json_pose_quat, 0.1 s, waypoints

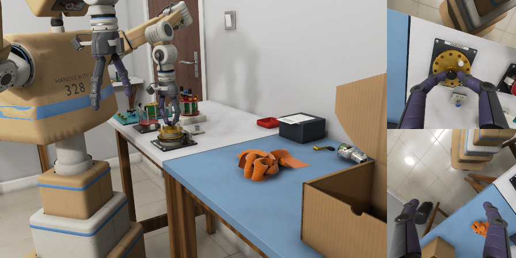R 335 -235 1083, 0 0 -100, 0 100 0, 126, tips 0 -74 146, 0 74 147. L 303 176 908, 0 0 -100, -89 45 0, 18, tips 0 18 146, 0 -16 146. Base. Camera 769 -939 1236, -31 91 -29, 95 31 -5
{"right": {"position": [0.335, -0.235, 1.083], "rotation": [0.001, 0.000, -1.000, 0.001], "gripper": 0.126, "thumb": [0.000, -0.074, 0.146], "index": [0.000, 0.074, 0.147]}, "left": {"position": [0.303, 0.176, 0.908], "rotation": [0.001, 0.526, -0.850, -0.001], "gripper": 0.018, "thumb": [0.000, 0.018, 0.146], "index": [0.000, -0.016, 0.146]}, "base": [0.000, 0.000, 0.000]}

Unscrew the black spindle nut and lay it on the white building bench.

{"left": {"position": [0.303, 0.176, 0.912], "rotation": [0.000, 0.505, -0.863, -0.001], "gripper": 0.020, "thumb": [0.000, 0.020, 0.145], "index": [0.000, -0.019, 0.146]}}
